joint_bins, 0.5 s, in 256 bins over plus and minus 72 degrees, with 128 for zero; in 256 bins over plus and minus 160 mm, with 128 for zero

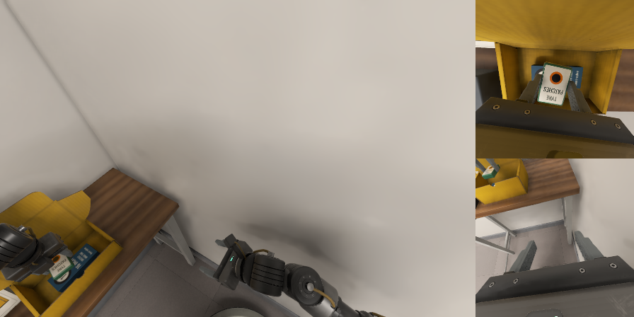R joints 2 15 -53 120 -23 -53 22, 326 78 95, 37 71 -60, 88 -47 0, 76. L joints -6 78 -17 119 -72 -33 167, 309 537 96, 13 16 -98, 77 -63 0, 51. Torso joints 862. Base. Head 0 47. Camera 130 0 737, 68 0 -73, 0 -100 0

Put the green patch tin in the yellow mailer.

128 128 128 128 128 128 128 176 126 120 125 118 137 122 116 112 128 128 128 128 128 128
